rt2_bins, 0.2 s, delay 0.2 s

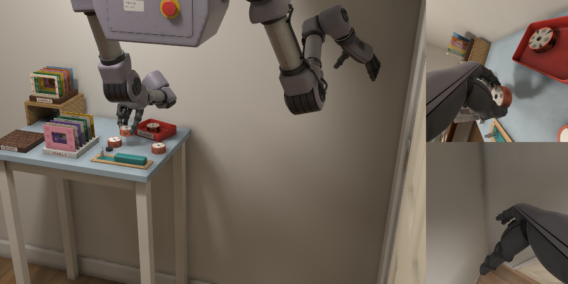R 535 -443 341, 46 15 -87, 13 -99 -10, 96, tips 15 -12 123, 26 105 124, 5 106 125, -16 106 122, -40 102 103. L 438 334 72, -31 21 -93, -55 -83 0, 44, tips 14 -17 124, 23 -76 126, 5 -77 125, -12 -41 57, -27 -39 53. Base. Camera -1211 -495 816, 88 27 -40, 29 -96 1

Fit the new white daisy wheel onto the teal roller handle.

0 128 128 128 128 128 128 0 128 128 128 128 128 128 128 128 128 128 128 128 128 128 128 95 137 132 127 127 109 175 128 128 128 128 128 128 128 128 128 128 128 128 128 128 128 128 128 128
